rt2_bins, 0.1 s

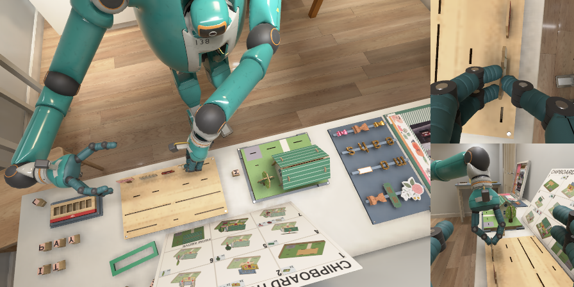R 396 -449 1005, 41 91 6, 91 -41 5, 104, tips 0 -61 146, 12 60 147, -12 60 147. L 445 -257 871, 1 -39 -92, -97 22 -10, 0, tips 0 7 145, 12 -8 146, -12 -8 146. Base. Camera 657 -251 1524, -33 14 -93, 47 88 -3

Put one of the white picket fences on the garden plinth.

0 128 128 128 128 128 128 44 128 128 128 128 128 128 128 128 128 132 142 134 128 128 128 255 128 128 128 128 128 128 128 128 128 128 128 128
